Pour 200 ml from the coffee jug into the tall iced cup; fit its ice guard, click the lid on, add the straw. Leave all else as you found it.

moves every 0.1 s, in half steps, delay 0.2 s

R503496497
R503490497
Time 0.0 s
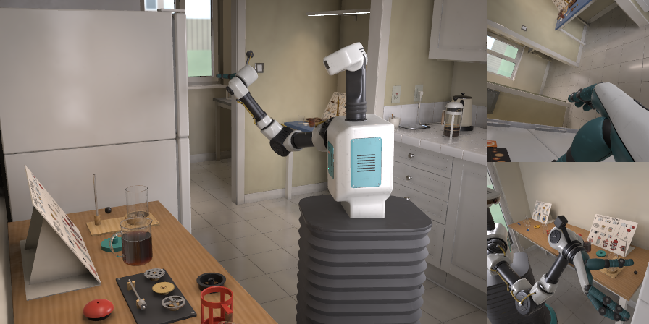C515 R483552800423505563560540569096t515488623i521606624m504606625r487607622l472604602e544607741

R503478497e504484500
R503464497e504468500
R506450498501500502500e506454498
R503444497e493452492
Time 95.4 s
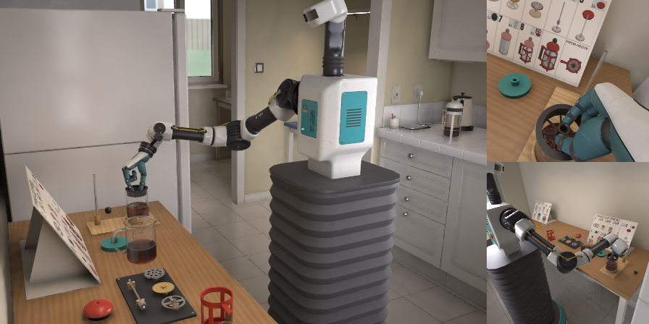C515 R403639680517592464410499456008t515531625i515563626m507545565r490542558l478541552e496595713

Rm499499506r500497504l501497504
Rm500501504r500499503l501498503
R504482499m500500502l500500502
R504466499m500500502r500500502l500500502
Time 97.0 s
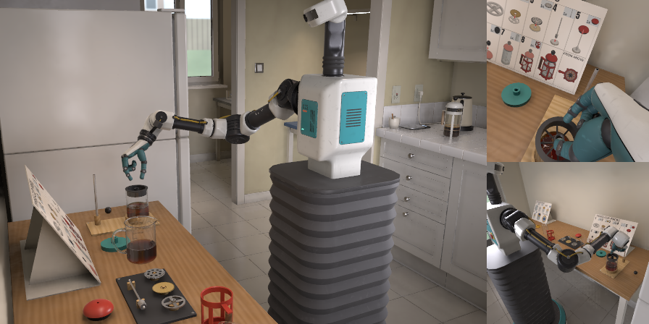C515 R403627680516592464410499457015t515526625i515567626m506544574r490540566l478539559e496591717

R489508412488532498500
R487510404488536498500
R486508400489536500500
R487510402489536500500
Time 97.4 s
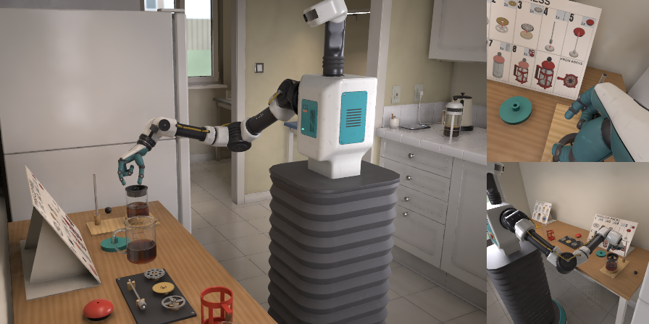C515 R400629664510589456403498475025t515520625i515574626m506544574r490540566l478539559e497602707

R489510401489536500500
R489512401488538498500
R487514404490536497500
R489526412491532499500
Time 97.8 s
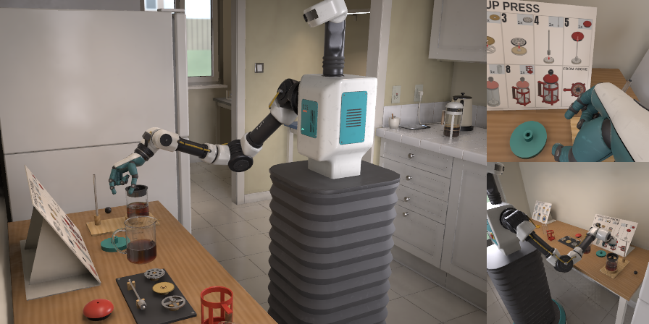C515 R397632644498585448400498501025t515520625i515574626m506544574r490540566l479539559e498615686

R491542424494528500500
R497568454496518500500
R500580483
R503574501
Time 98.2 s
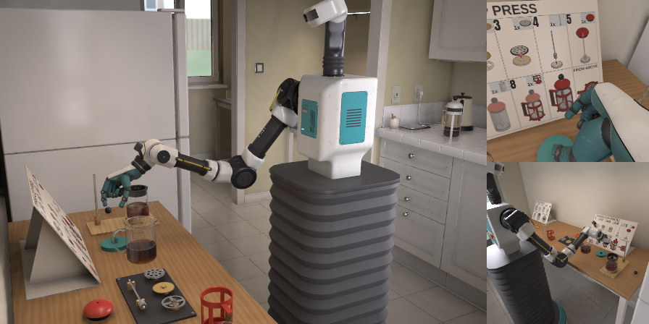C515 R394639628488582444402500522025t515520625i515574626m506544574r490540566l479539559e500621666

R503552503
R504526499
hold
hold
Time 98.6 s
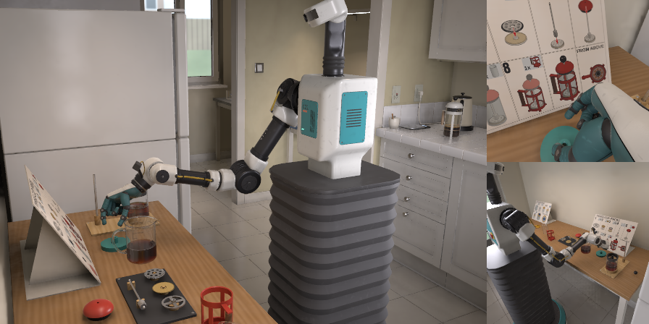C515 R393652627487582444403501523025t515520625i515574626m506544574r490540566l479539559e503623665

hold
hold
hold
hold
